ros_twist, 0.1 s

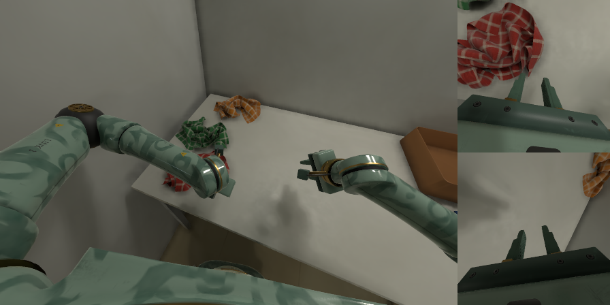R 462 -208 111, 58 13 -80, 71 39 58, 34. L 379 82 71, 37 1 -93, -24 -96 -11, 34. Base. Head 9 52. Camera 147 11 550, 61 9 -78, 15 -99 0

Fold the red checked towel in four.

right_twist: {linear: {x: 0.000, y: 0.000, z: 0.000}, angular: {x: 0.00, y: 0.00, z: 0.00}}
right_gripper: {position: 0.034}
left_twist: {linear: {x: 0.001, y: 0.028, z: -0.025}, angular: {x: -0.31, y: 0.07, z: 0.35}}
left_gripper: {position: 0.034}
cmd_vel: {linear: {x: 0.000, y: 0.000}, angular: {z: 0.00}}
head: {pan: 0.00, tilt: 0.00}
